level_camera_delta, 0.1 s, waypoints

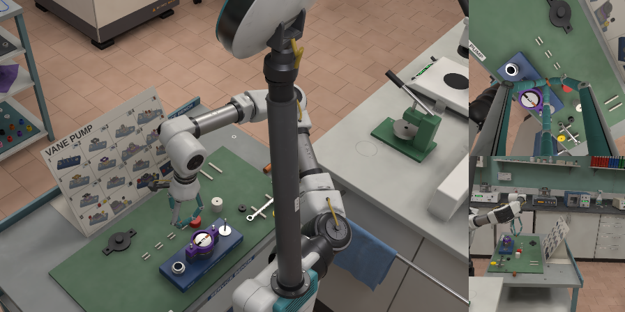R -94 1246 945, -8 100 3, 33 0 94, 5, tips 0 -8 199, 9 6 200, -7 3 198. Camera 1375, 3 72 70, 100 -5 0

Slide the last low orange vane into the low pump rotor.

R546491463500495501495t500502499i493496497m504500499
